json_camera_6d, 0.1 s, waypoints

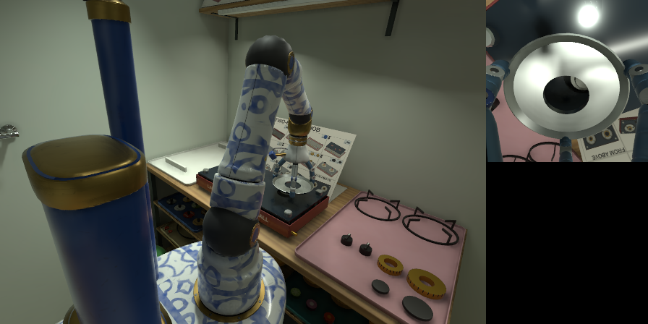R 180 75 883, -2 93 38, 22 -36 90, 138, tips 0 -79 146, 68 37 147, -66 35 147. Base. Camera 527, 4 -92 -38
{"arm": {"position": [0.180, 0.075, 0.883], "rotation": [-0.975, -0.101, 0.197, 0.220, -0.365, 0.905], "gripper": 0.138, "thumb": [0.000, -0.079, 0.146], "index": [0.068, 0.037, 0.147], "middle": [-0.066, 0.035, 0.147]}, "base": [0.000, 0.000, 0.000]}

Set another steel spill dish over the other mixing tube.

{"arm": {"position": [0.152, 0.072, 0.899], "rotation": [-0.975, -0.112, 0.191, 0.219, -0.357, 0.908], "gripper": 0.123, "thumb": [0.000, -0.067, 0.149], "index": [0.042, 0.025, 0.152], "middle": [-0.040, 0.025, 0.151]}, "base": [0.000, 0.000, 0.000]}
